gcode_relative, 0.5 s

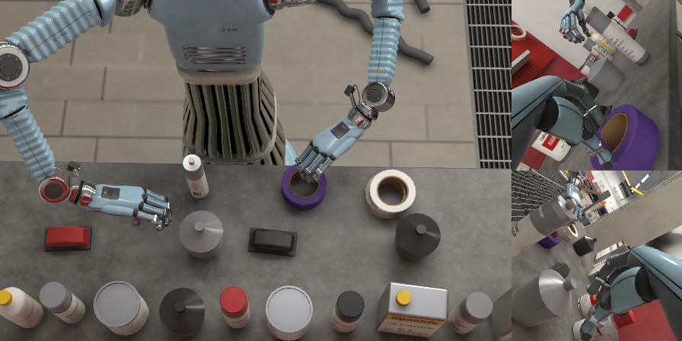R 469 -151 204, 34 19 -92, -10 98 17, 46, tips 16 58 127, 25 120 127, 7 121 128, -11 121 122, -28 123 106. L 279 257 85, 31 -5 -95, -55 80 -22, 42, tips 16 -60 128, 25 -119 127, 6 -119 128, -11 -120 122, -28 -122 106. Camera 1024 172 1937, -37 -4 -93, -3 100 -3

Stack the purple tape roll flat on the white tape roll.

T1 G91 G1 X0.0 Y0.0 Z0.0 A0.0 B0.0 C0.0 S46.2
T2 G91 G1 X0.5 Y0.0 Z-42.7 A0.0 B0.0 C0.0 S33.0
T2 M100 (thumb) 0.0 -7.1 -0.5
T2 M100 (index) 0.0 6.3 -0.3
T2 M100 (middle) 0.0 4.6 -0.6
T2 M100 (ring) 0.0 4.0 0.0
T2 M100 (little) 0.0 3.8 0.0
